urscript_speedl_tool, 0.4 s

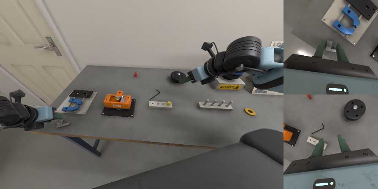R 212 285 361, -29 81 51, 87 1 49, 44. L -399 389 213, -15 89 43, 95 0 32, 36. Base. Head -14 47. Camera 445, 0 73 68, 100 0 0

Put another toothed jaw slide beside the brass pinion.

speedl(in_tool([0.000, 0.000, 0.000, 0.00, 0.00, 0.00]), a=5) # right
rq_move(152) # right
speedl(in_tool([-0.025, -0.002, 0.049, 0.00, 0.00, 0.00]), a=5) # left
rq_move(171) # left
set_base([0.000, 0.000, 0.000])
set_head([0.00, 0.00])
